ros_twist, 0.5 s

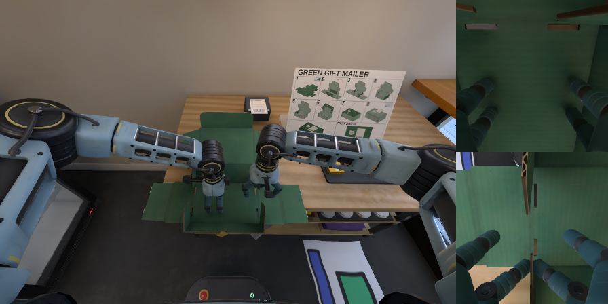R 404 -106 853, -4 0 -100, 2 100 0, 68, tips 19 -42 131, 19 42 131, -19 7 129, -19 -7 129. L 397 42 816, 0 0 -100, 100 -2 0, 79, tips 19 47 131, 19 -48 131, -19 -48 131, -19 48 131. Base. Head 0 50. Camera 128 -1 1379, 64 0 -77, 0 -100 0

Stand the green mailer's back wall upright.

right_twist: {linear: {x: -0.026, y: 0.031, z: -0.055}, angular: {x: 0.00, y: 0.13, z: 0.00}}
right_gripper: {position: 0.068}
right_thumb: {thumb_x: 0.000, thumb_y: 0.000, thumb_z: 0.000}
right_index: {index_x: 0.000, index_y: 0.000, index_z: 0.000}
right_middle: {middle_x: 0.000, middle_y: 0.000, middle_z: 0.000}
right_ring: {ring_x: 0.000, ring_y: 0.000, ring_z: 0.000}
left_twist: {linear: {x: -0.001, y: 0.000, z: 0.000}, angular: {x: 0.00, y: 0.00, z: 0.00}}
left_gripper: {position: 0.077}
left_thumb: {thumb_x: -0.002, thumb_y: 0.002, thumb_z: 0.002}
left_index: {index_x: 0.000, index_y: 0.000, index_z: 0.000}
left_middle: {middle_x: 0.000, middle_y: 0.000, middle_z: 0.000}
left_ring: {ring_x: 0.000, ring_y: 0.000, ring_z: 0.000}
cmd_vel: {linear: {x: 0.000, y: 0.000}, angular: {z: 0.000}}
head: {pan: 0.00, tilt: 0.00}
